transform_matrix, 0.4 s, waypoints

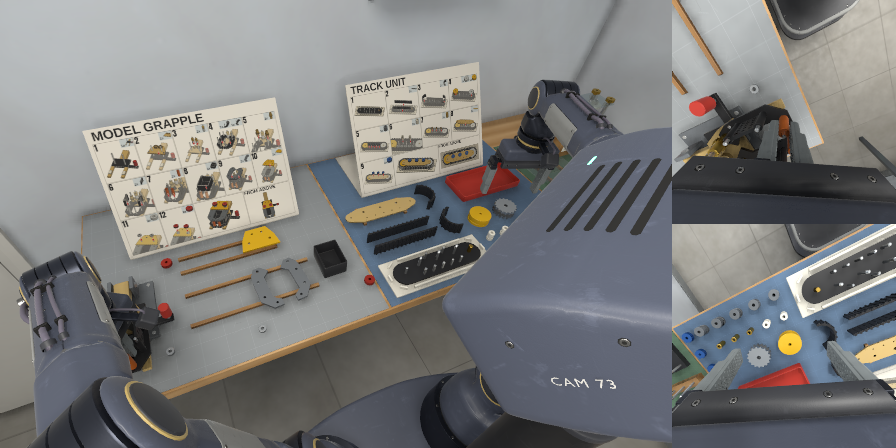R 410 -454 161, 0 0 -100, 34 94 0, 110. L 353 403 92, 0 0 -100, -86 51 0, 14. Base. Camera -43 204 749, 61 -29 -73, -39 -92 4
right matrix: -0.939 0.343 0.001 0.410 0.343 0.939 0.003 -0.454 0.000 0.003 -1.000 0.161; gripper: 0.110
left matrix: -0.506 -0.863 0.001 0.353 -0.863 0.506 -0.002 0.403 0.001 -0.002 -1.000 0.092; gripper: 0.014
base: 0.000 0.000 0.000

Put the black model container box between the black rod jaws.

right matrix: -0.939 0.343 0.002 0.410 0.343 0.939 0.004 -0.453 0.000 0.004 -1.000 0.162
left matrix: -0.506 -0.863 0.002 0.353 -0.863 0.506 0.000 0.404 -0.001 -0.002 -1.000 0.094; gripper: 0.028
